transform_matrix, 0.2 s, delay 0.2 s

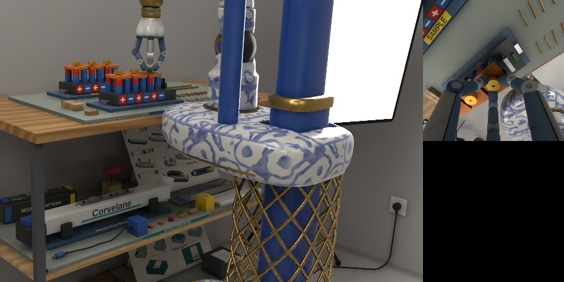R 381 26 988, 0 0 -100, -93 -36 0, 21, tips 0 -19 147, 16 9 146, -16 9 147. Base. Camera -907 1133 1186, 65 -72 -24, -73 -68 5
matrix: 0.357 -0.934 -0.001 0.381 -0.934 -0.357 -0.002 0.026 0.002 0.002 -1.000 0.988; gripper: 0.021; thumb: 0.000 -0.019 0.147; index: 0.016 0.009 0.146; middle: -0.016 0.009 0.147
base: 0.000 0.000 0.000

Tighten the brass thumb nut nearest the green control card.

matrix: 0.773 -0.635 0.000 0.381 -0.635 -0.773 -0.002 0.026 0.001 0.002 -1.000 0.989; gripper: 0.023; thumb: 0.000 -0.020 0.147; index: 0.017 0.009 0.146; middle: -0.017 0.010 0.147
